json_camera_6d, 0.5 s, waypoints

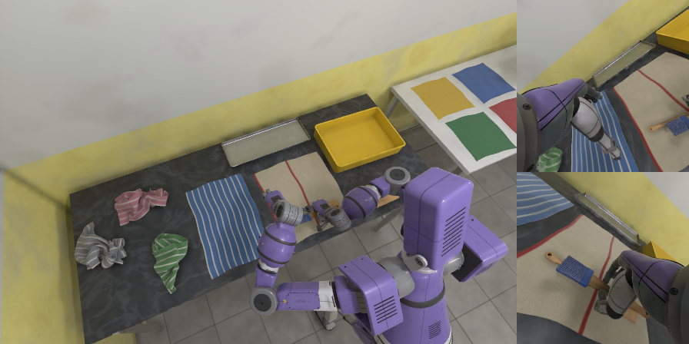R 272 201 1316, 1 49 87, -33 -82 47, 7, tips 18 31 106, 18 62 108, 6 44 63, -11 42 56. L 73 142 1123, 0 49 87, 38 81 -45, 96, tips 15 12 123, 21 -106 124, 4 -106 125, -12 -107 122. Base. Camera 1308, 0 -49 -87
{"right": {"position": [0.272, 0.201, 1.316], "rotation": [-0.945, 0.288, -0.155, -0.327, -0.823, 0.465], "gripper": 0.007, "thumb": [0.018, 0.031, 0.106], "index": [0.018, 0.062, 0.108], "middle": [0.006, 0.044, 0.063], "ring": [-0.011, 0.042, 0.056]}, "left": {"position": [0.073, 0.142, 1.123], "rotation": [0.923, -0.335, 0.187, 0.384, 0.806, -0.451], "gripper": 0.096, "thumb": [0.015, 0.012, 0.123], "index": [0.021, -0.106, 0.124], "middle": [0.004, -0.106, 0.125], "ring": [-0.012, -0.107, 0.122]}, "base": [0.000, 0.000, 0.000]}

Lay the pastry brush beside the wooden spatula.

{"right": {"position": [0.231, 0.242, 1.345], "rotation": [-0.945, 0.284, -0.163, -0.327, -0.823, 0.464], "gripper": 0.000, "thumb": [0.018, 0.035, 0.104], "index": [0.020, 0.054, 0.104], "middle": [0.006, 0.045, 0.062], "ring": [-0.011, 0.043, 0.055]}, "left": {"position": [0.073, 0.142, 1.123], "rotation": [0.924, -0.335, 0.186, 0.383, 0.806, -0.451], "gripper": 0.096, "thumb": [0.015, 0.012, 0.123], "index": [0.021, -0.106, 0.124], "middle": [0.004, -0.106, 0.125], "ring": [-0.012, -0.107, 0.122]}, "base": [0.000, 0.000, 0.000]}
